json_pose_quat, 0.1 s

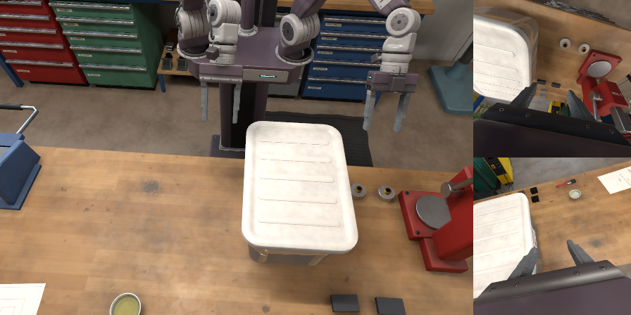R 498 -51 338, 57 0 -82, 0 -100 1, 71. L 495 392 338, 56 2 -83, -1 100 1, 72. Camera 1078 18 993, -57 -2 -82, -6 100 2
{"right": {"position": [0.498, -0.051, 0.338], "rotation": [0.003, 0.955, 0.002, 0.296], "gripper": 0.071}, "left": {"position": [0.495, 0.392, 0.338], "rotation": [0.296, -0.005, 0.955, 0.008], "gripper": 0.072}}

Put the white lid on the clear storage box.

{"right": {"position": [0.497, -0.053, 0.338]}, "left": {"position": [0.494, 0.391, 0.338]}}
